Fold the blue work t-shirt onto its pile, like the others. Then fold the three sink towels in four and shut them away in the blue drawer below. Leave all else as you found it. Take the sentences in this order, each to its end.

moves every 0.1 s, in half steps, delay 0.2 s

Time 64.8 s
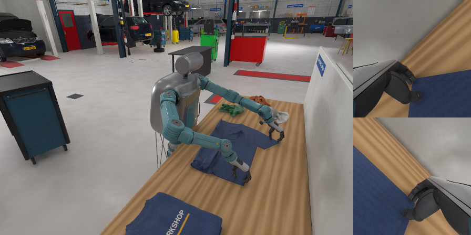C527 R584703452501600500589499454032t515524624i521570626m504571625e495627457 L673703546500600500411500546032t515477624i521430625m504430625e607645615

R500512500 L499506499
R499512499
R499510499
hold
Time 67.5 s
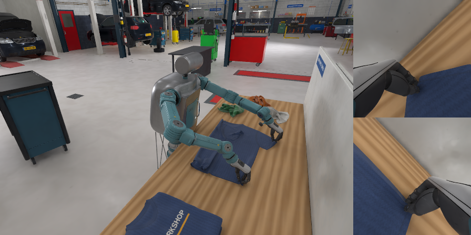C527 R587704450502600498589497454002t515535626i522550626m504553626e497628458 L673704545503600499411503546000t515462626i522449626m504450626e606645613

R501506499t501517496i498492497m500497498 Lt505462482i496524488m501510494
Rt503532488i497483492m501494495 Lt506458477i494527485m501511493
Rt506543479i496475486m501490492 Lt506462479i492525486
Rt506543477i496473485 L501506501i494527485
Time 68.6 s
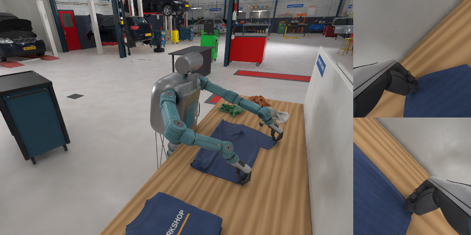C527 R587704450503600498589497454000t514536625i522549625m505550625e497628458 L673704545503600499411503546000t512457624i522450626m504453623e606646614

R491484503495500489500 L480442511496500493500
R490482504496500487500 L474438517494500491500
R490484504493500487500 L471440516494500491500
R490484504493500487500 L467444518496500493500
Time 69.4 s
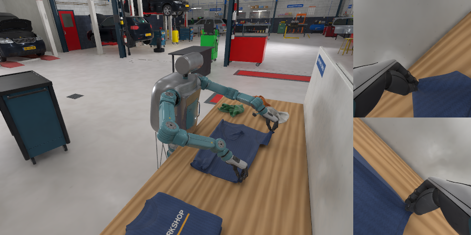C527 R584698451519598490586479454000t514537625i522549625m506550625e486629457 L663682551514599493412516546000t512456624i522450626m504453623e611645636

R486492508495500489500 L451458525494500491500
R486492508493500487500 L450462526494500491500
R483494505493500487500 L449466527496500490500
R483496508493500487500 L446470527496500490500
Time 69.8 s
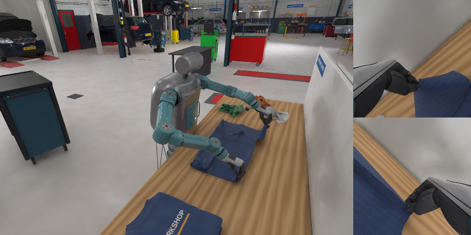C527 R582696452527595486584469455000t514537625i522549625m506550625e481630457 L653673556521597489414524545000t512456624i522450626m504453623e611645645

R483496508493500487500 L444474529496500490500
R483498508495500489500 L447480529494500491500e494498534
R484498507495500489500 L450482526494500491500e495496530
R487498507496498490500 L457488522497500494500
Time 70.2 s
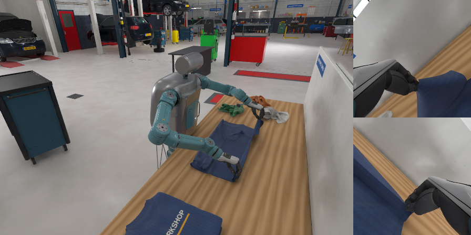C527 R578695454536591481581459457000t514537625i522549625m506550625e476631458 L642666562529595485416532544000t512456624i522450626m504453623e610645653

R490500504497498494500 L469494516499500496500
R494500503499500496500 L484496510
hold
L500500500
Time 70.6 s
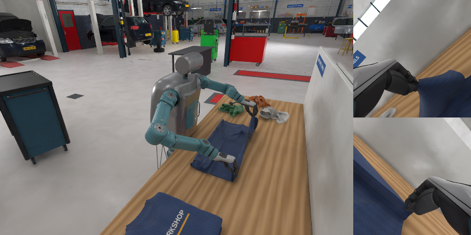C527 R576694455542588479578453459000t514537625i522549625m506550625e473632458 L634664566533593483418537543000t512456624i522450626m504453623e609645656

hold
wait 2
R501500499
R503500497 L503500497 B498500500
R507500496 L507500496 B496500500
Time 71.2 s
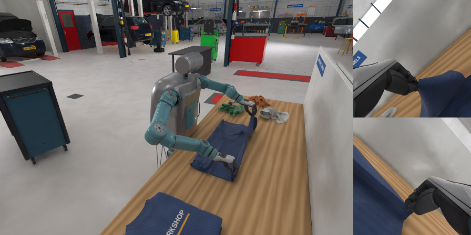C527 R576694455542588479578453459000t514537625i522549625m506550625e473632458 L634664566533593483418537543000t512456624i522450626m504453623e609645656

R509500494 L510500496 B494500500
R513500493 L513500493 B493500500
R517500492 L514500492 B492500500
R519500490 L519500490 B490500500
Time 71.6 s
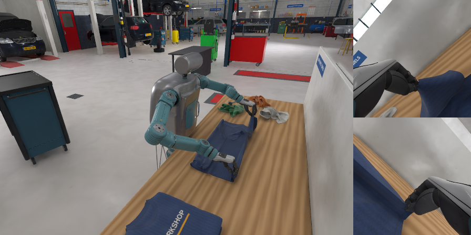C527 R576694455542588479578453459000t514537625i522549625m506550625e472632459 L634664566533593483418537543000t512456624i522450626m504453623e607645656

R520500489 L521500490 B489500500
R521498488 L523500489 B488500500
R526500489 L526500486 B487500500
R527500488 L526500486 B486500500
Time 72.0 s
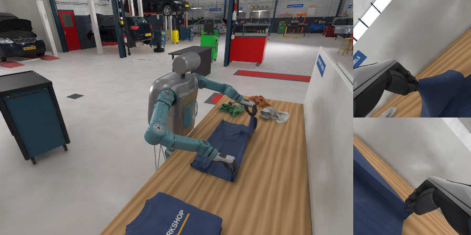C527 R576694455542588479578453459000t514537625i522549625m506550625e471633461 L634664566533593483418537543000t512456624i522450626m504453623e603645657

R527500485 L527498488 B485500500
R529500484e530500499 L529498486 B484500500
R530500485 L530500485 B484500500
R529498486 L530500485 B484500500
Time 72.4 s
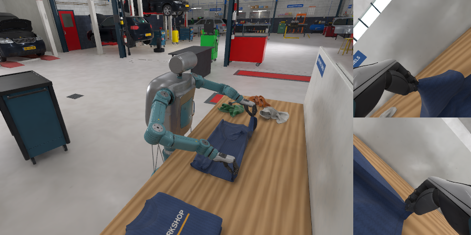C527 R576694455542588479578453459000t514537625i522549625m506550625e471634464 L634664566533593483417537543000t512456624i522450626m504453623e598644657

R529500486 L530500485 B484500500
R530500485 L529500484e506492486 B485500500
R529500486 L529500486 B485500500
R527500485 L529500486 B486500500
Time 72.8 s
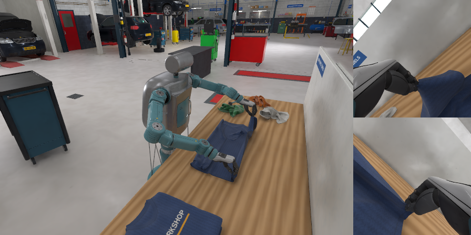C527 R576694455542588479578453459000t514537625i522549625m506550625e470635468 L634664566533593483417537543000t512456624i522450626m504453623e592644657

R524498488 L524500488 B486500500
R524500488 L524500488 B487500500
R523500489 L521500490 B489500500
R520500489 L519500490 B490500500
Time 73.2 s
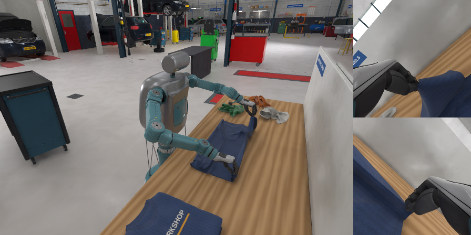C527 R576694455542588479578453459000t514537625i522549625m506550625e469636471 L634664566533593483418537543000t512456624i522450626m504453623e587643657

R516500490 L516500490 B491500500
R513500493 L513498493 B493500500
R510500496 L511500495 B494500500
R509502494 L510502496 B496500500
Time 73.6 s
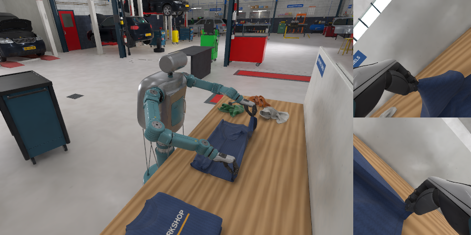C527 R576694455542588479578453459000t514537625i522549625m506550625e469636473 L634664566533593483418537543000t512456624i522450626m504453623e584642656

B498500500
R501500499 L501500499
hold
hold
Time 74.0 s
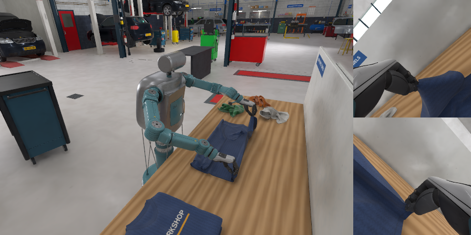C527 R576694455542588479578453459000t514537625i522549625m506550625e469636474 L634664566533593483418537543000t512456624i522450626m504453623e583642656

hold
hold
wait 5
R497500503499500499500 L489504505499500499500
R493500504499500496500 L474510514499500496500
